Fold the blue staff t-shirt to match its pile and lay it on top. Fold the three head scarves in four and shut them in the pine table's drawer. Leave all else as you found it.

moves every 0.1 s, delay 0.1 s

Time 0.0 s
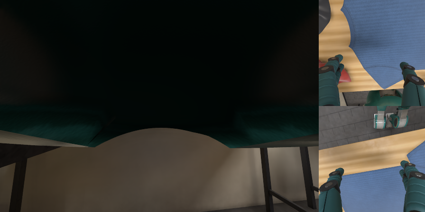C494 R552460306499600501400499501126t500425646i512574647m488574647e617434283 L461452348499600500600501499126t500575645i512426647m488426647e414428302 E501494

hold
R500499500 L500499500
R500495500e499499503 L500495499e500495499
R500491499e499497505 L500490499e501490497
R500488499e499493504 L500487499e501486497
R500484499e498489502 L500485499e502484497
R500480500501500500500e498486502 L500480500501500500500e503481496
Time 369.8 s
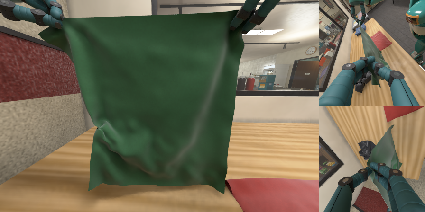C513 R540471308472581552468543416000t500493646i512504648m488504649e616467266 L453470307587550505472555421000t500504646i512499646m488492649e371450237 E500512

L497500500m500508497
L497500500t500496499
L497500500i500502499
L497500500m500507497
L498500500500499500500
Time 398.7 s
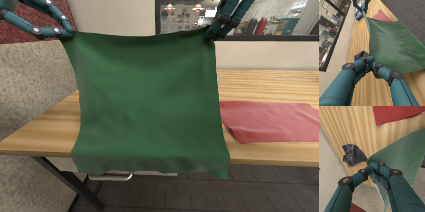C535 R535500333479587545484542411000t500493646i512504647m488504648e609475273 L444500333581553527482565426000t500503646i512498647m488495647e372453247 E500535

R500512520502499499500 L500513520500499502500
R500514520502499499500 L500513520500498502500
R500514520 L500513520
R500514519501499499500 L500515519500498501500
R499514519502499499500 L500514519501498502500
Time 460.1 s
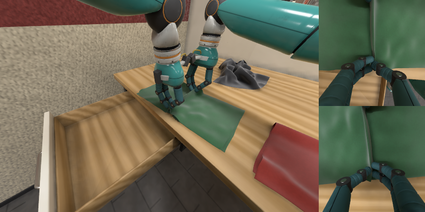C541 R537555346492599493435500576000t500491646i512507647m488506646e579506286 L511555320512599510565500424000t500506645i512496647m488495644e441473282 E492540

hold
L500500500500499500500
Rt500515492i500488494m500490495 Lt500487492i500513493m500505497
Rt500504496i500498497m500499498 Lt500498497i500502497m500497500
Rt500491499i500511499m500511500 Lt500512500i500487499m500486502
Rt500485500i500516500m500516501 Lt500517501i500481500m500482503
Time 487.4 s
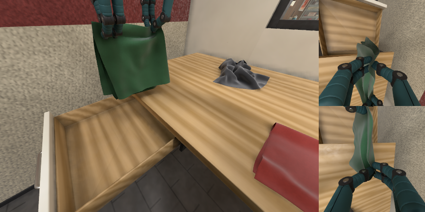C541 R495505348471591530442458570000t500496644i512508647m488510645e574480297 L471505326475591533442459570000t500507645i512493646m488493647e420439274 E492540

R474501501503500502500 L472501503502500502500
R473500502503500503500 L472501503503500502500
R473501502503500502500 L473501502503500502500
R473501501503500502500 L472501502502500503500
R474501501503500502500 L472502502502500503500
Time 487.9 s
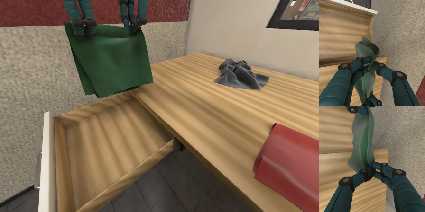C541 R480506349468588534444453568000t500496644i512508647m488510645e563480297 L455506327472588537444453569000t500507645i512493646m488493647e410438269 E492540

R474502502502501502500 L472502502502500502500
R474503501502501502500 L473502502502500502500e484498489
R474502501503500502500 L472502502502500502500e485497489
R474502501503500502500 L472502502503500502500
R473503501503500502500 L472503501503500503500
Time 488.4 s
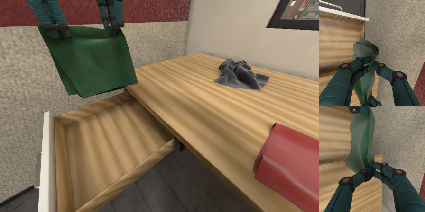C541 R465506349465585538446448566000t500496644i512508647m488510645e552479297 L440507329468586541446448567000t500507645i512493646m488493647e400438264 E492540

R474504501503500503500 L472504501503500503500
R475505501503500503500 L473505501503500503500
R475507500504501503500 L474508501503500503500
R476510500505501503500 L475510501504500504500
R484518500504500503500 L483517499504500503500
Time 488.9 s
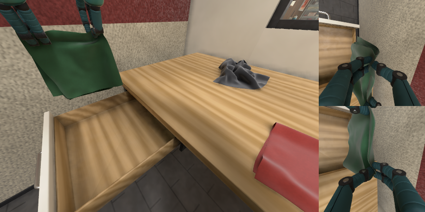C541 R450509349461581544449441563000t500496644i512508647m488510645e541480294 L425510329464581546450442564000t500507645i512493646m488493647e392440257 E492540

R493524499503500503500e502513497 L492524498503500502500
R499528499 L497527499
R501527500501500501500 L500526500501500501500
R501522500 L500522499
R501513500 L500514499
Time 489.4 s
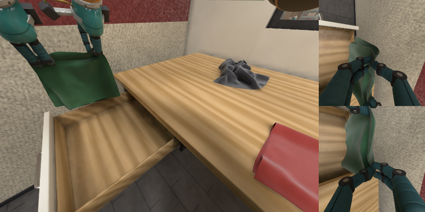C541 R447523349458578547451437561000t500496644i512508647m488510645e540487292 L422523329462578549452438561000t500507645i512493646m488493647e390447258 E492540

R500506500
R501503500 L500502500
hold
hold
hold
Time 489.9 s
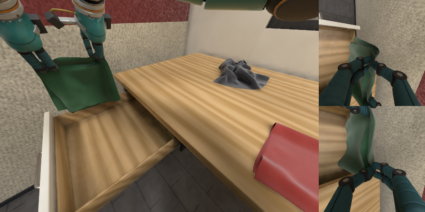C541 R447525349458578547451437561000t500496644i512508647m488510645e540489292 L422526329462578549452438561000t500507645i512493646m488493647e390449259 E492540

hold
hold
hold
hold
hold
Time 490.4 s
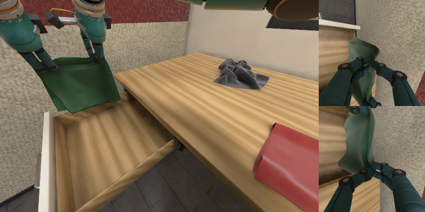C541 R447525349458578547451437561000t500496644i512508647m488510645e540489292 L422526329462578549451438561000t500507645i512493646m488493647e390449259 E492540

hold
hold
hold
hold
hold
hold
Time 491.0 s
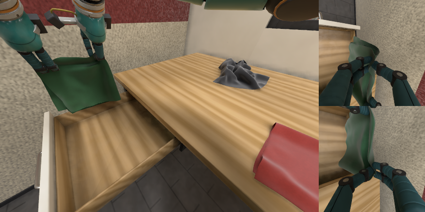C541 R447525349458578547451437561000t500496644i512508647m488510645e540489292 L422525329462578549451438561000t500507645i512493646m488493647e390449259 E492540

hold
hold
hold
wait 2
R500503500 L499503499
R500508500 L499507499
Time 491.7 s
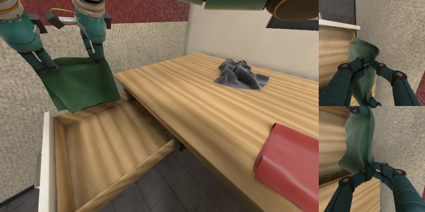C541 R447525349458578547451437561000t500496644i512508647m488510645e540489292 L422525329462578549451438561000t500507645i512493646m488493647e390449259 E492540

R501514500 L500513499500500501500
R501518500 L500518499
R502519499 L501520497e504508505
R503520497 L501520496
R504519496 L503519495501499500500
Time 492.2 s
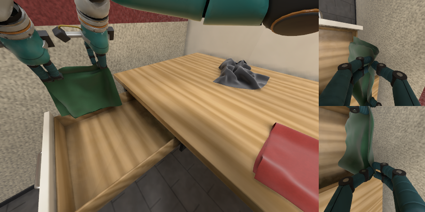C541 R448533349458578547451437561000t500496644i512509647m488510645e540493290 L422533328461578549452437561000t500507645i512493646m488493647e392453260 E492540

R505520495 L503519494
R506517493 L505516491
R509514490 L508514489
R511510488500501500500 L510510487499500500500
R513507486 L511507485
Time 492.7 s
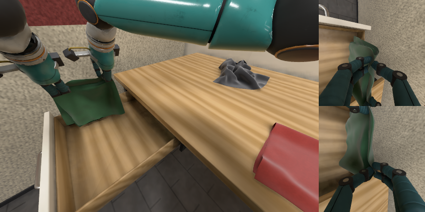C541 R450542345458578547451437560000t500496644i512508647m488510645e544500288 L425542324461578549451437561000t500507645i512493646m488493647e393458262 E492540

R513505485 L512505484
R513505485 L512505484
R514505485499500499500e517505500 L512505485
R513505486 L512505485499500499500
R513507486 L512507485
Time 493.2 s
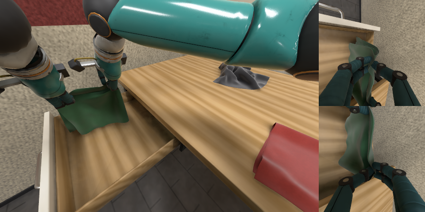C541 R457545337458578547451438561000t500496644i512508647m488510645e553505288 L431545316461578549451437561000t500507645i512493646m488493647e395461264 E492540

R512509486 L511509485
R512510486499500499500 L511510486
R512511487 L510511487
R511512488 L510512487499500499500
R510512489 L509512488
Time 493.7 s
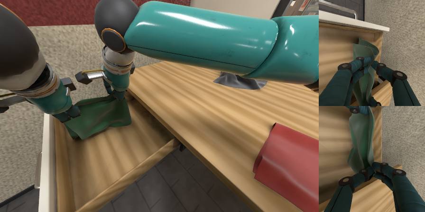C541 R464551328459579546451439562000t500496644i512508647m488510645e561511285 L438551308462579548451439562000t500507645i512493646m488493647e398467267 E492540

R508509492499500499500 L507510491
R505507494 L504507494
L502503497
hold
hold
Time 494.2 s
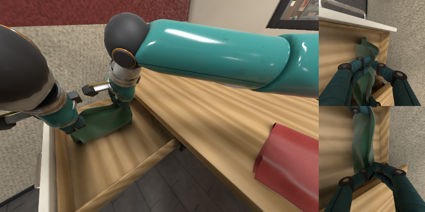C541 R467555325460580545450440562000t500496644i512508647m488510645e564513283 L441555304462579548450439562000t500507645i512493646m488493647e400470268 E492540

hold
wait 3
R500496501 L498496501
R499491503 L497491502
R497485506501500501500 L496485505
R495481508 L494481508e496482498
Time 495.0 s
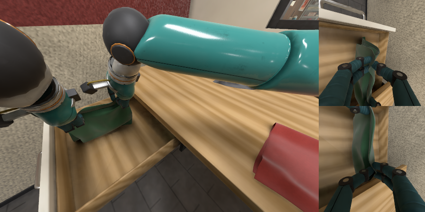C541 R466553325460580545450440562000t500496644i512509647m488510645e563512284 L440553305462579548451439562000t500507645i512493646m488493647e399468267 E492540

R492481510501500500500 L491480511501499501500
R490483513501500500500 L489482513
R489485515501500501500 L487485515
R488487517 L486488517
R486490518 L485491518501500501500
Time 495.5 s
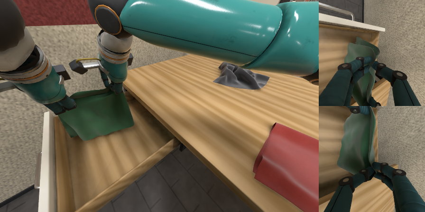C541 R461543331458578546451438561000t500496644i512509647m488510645e558506287 L436543311461579548451438561000t500507645i512493646m488493647e396460265 E492540

R486493519501500500500 L484493518
R485497519 L484496518
R485499520 L484499519
R485500520 L483500519
R486499519 L484500518
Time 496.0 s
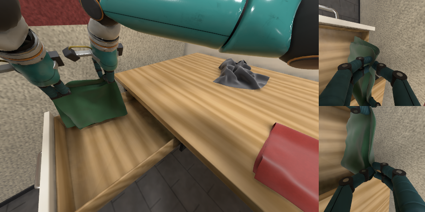C541 R453540341458578547451437561000t500496644i512508647m488510645e548501289 L427540321461578548451438561000t500507645i512493646m488493647e393457263 E492540

R489500515 L488500514
R493500510 L492501509
R498500506 L495501504
L498500501
hold
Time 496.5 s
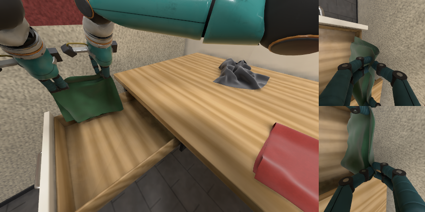C541 R448540348458578547451437561000t500496644i512509647m488510645e540497288 L422540328461578549451438561000t500507645i512493646m488493647e392457262 E492540

hold
R503503498e505500501 L501503497
R505506496e508503501 L504506494
R508510492500501500500e511508500 L507510490
R511514489499501500500 L509513487
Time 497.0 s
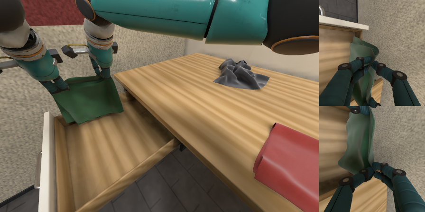C541 R449541347458578547451437560000t500496644i512508647m488510645e542497289 L423541327461578549451438561000t500507645i512493646m488493647e392458262 E492540

R511514488 L510514487
R512515488499500499500 L511515486499500500500
R512516487 L511515486498501499500
R512515487498500498500 L510515486
R511515487 L510515486499500499500
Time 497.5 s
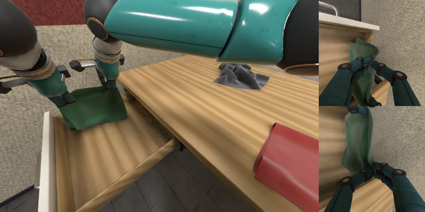C541 R454548340459578546451438562000t500496644i512508647m488510645e549504287 L428548320462579548451439562000t500507645i512493646m488493647e394463264 E492540

R511515487498500499500 L510515486498499499500e506507504
R512516487498500498500 L511515486498500499500
R512515488498500498500 L511514487498500499500
R511516487 L510516486498500498500
R511515487498500499500 L510515487498500498500
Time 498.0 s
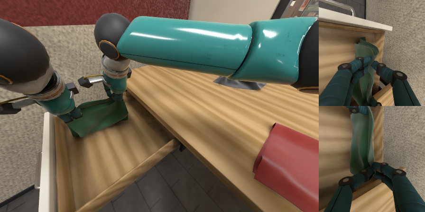C541 R460556333461581543450442564000t500496644i512508647m488510645e554509285 L434556313463581545450441564000t500507645i512493646m488493647e397468266 E492540

R511515487498500498500 L510515486
R511515487 L510515486499500499500
R511514488499500498500 L510514487498500498500
R511515488498501498500 L510515487
R511515487498501498500 L510515487498500499500
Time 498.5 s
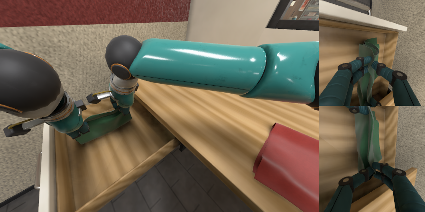C541 R465564326463583541448445565000t500496644i512508647m488510645e560514282 L440564305466584543448445566000t500507645i512493646m488493647e399474267 E492540

R511516487497500498500 L510515487497500498500
R511515488497500498500 L510515487497500498500
R510515488497500498500 L510515487498500498500
R510515488497500498500 L509515487497500497500
R510515487497500497500e507503498 L509515487497500497500
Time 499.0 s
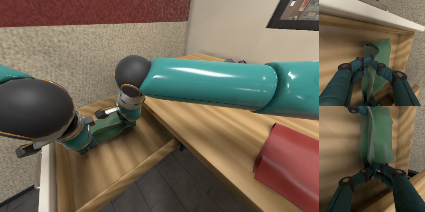C541 R471572319466586537447450568000t500496644i512508647m488510645e564518279 L445572298468586539447449568000t500507645i512493646m488493647e402481267 E492540

R510515488497500497500 L510515487497499498500
R510514489497500498500 L510515488497499498500
R511515488497500498500 L509515488497500497500
R510514488497500497500 L509515487497501497500
R507511491 L507511490
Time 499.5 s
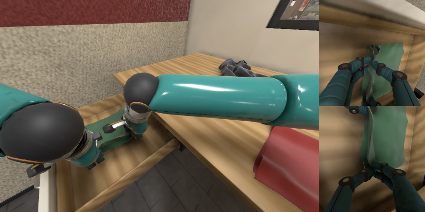C541 R477581312470590532445456571000t500496644i512508647m488510645e567521277 L451581292472590534444456570000t500507645i512493646m488493647e404487267 E492540

R505507495499500499500 L504507494499500499500
R503504497 L502504497
hold
hold
hold
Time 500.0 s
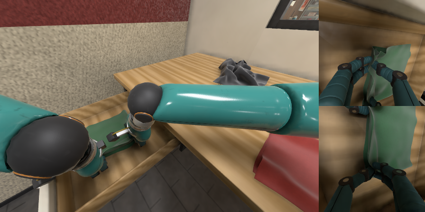C541 R479584309472591530444459572000t500496644i512508647m488510645e568522275 L453584289474591532443459571000t500507645i512493646m488493647e406491267 E492540

R501501499499500499500 L501502498499500500500
R503503497 L502503497498500499500
R505504496498499498500 L504504495498500498500
R506505494497499498500 L505505494498499498500
R506506494498500498500 L506506493497499498500
R506506493498500498500 L505505493497500498500
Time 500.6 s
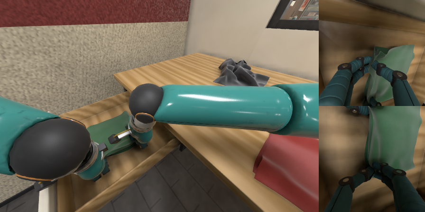C541 R481586307473592527442462572000t500496644i512509647m488510645e569522275 L455586287476592530442462572000t500507645i512493646m488493647e406492266 E492540

R506505495498500498500 L504504495498500498500
R505505496498500498500 L503503496
L502502498499500500500
hold
hold
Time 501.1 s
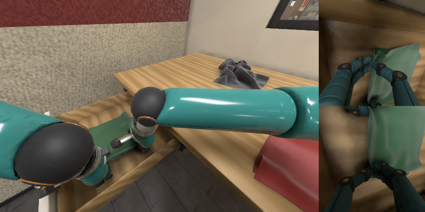C541 R483587305476594525441465573000t500496645i512509647m488510644e570523275 L457588284478594527441466573000t500507644i512493646m488494647e407493266 E492540

R501503500
R500500500500500500500 L500500500
hold
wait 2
R500500500
hold
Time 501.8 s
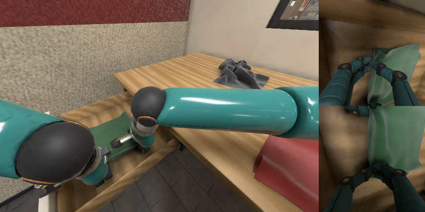C541 R483587305475594525441465573000t500496645i512509647m488510644e570523275 L457588284478594526441466573000t500507644i512493646m488494647e407493266 E492540

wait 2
Lt500483491
Rt500510494i500488495m500494498 Lt500489494i500508496m500509495
Rt500495499i500501498m500504501 Lt500503498i500496499m500497498
Rt500482501i500512500m500511502 Lt500515501i500486501m500486500
Rt500480501i500514500m500513502 Lt500518502i500484501m500484501
Rt500484501i500515500 Lt500515502i500485501m500485501
Rt500493500i500507500 Lt500506501i500486502m500487502
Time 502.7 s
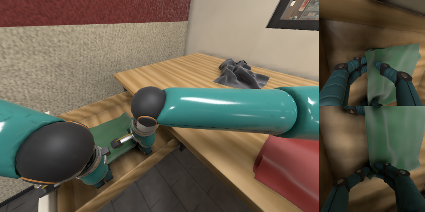C541 R483587305476594525441465573018t500483645i512517646m488518646e570523275 L457588284478594526441466573015t500518645i512486645m488486645e407493266 E492540

Ri500502500 Li500488502m500488502
Rt500497501 Li500488502m500488502
Li500488502m500488502
Rt500496501 Li500488503m500488503
Lm500488503
Li500488503m500488503
Rt500495502 Li500488503m500488503
Li500488504m500487504
hold
